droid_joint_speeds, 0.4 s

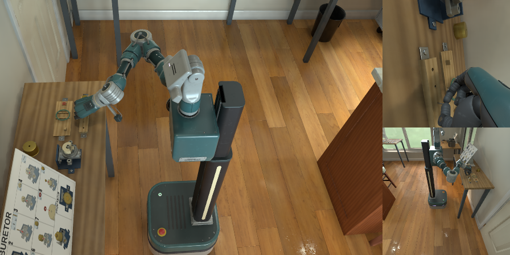R joints 75 67 -81 138 34 -80 31, 474 -205 886, 30 -48 -82, 85 53 0, 0, tips 17 37 106, 19 52 108, 7 44 69, -10 40 62, -21 40 56. Torso joints 593. Base. Camera 217 815 2193, -13 -58 -81, -99 9 9

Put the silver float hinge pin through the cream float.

[0.07, -0.01, 0.07, 0.00, 0.15, -0.05, -0.03, 1.00, 0.000, 0.000, 0.000, 0.000, 0.000, 0.000, 0.000, 0.000, 0.000, 0.000, 0.000, 0.000, 0.000, 0.000, 0.000, 0.000, 0.000, 0.000, 0.000]
